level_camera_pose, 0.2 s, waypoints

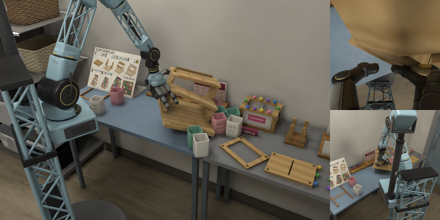R -59 847 1501, 14 99 -3, 57 -11 -81, 28, tips 0 -27 158, 30 127 155, 0 25 160, -30 124 157. Base. Camera 1020, -2 52 85, 100 3 0
R485712625514599497557489419028t500500500i500500500m500500500r500500500 B500500500

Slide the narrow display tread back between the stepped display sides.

R485713626514599496559488420028i500499500
